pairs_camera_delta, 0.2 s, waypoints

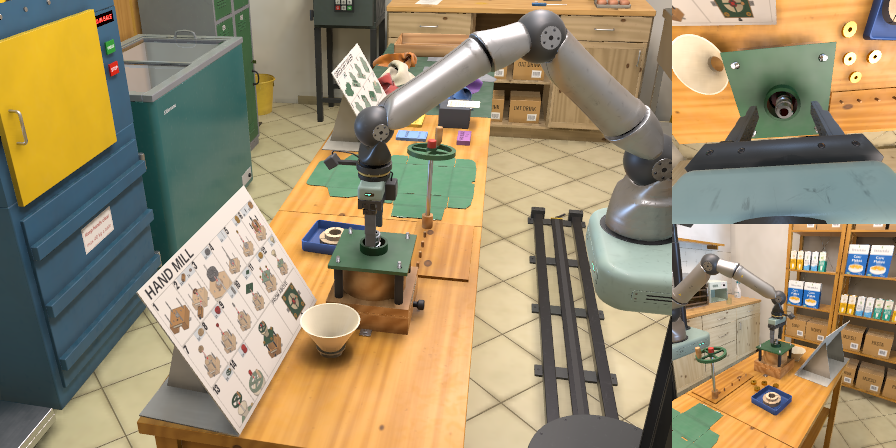R 78 13 1418, 2 89 46, 21 -46 86, 76. Base. Camera 851, -2 -89 -46

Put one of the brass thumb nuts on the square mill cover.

position x=-1 y=-28 z=+4 rotation rx=-0.1 ry=-5.4 rz=-2.8 grip=-6 | base forward=+0 left=+0 turn_left=+0.0
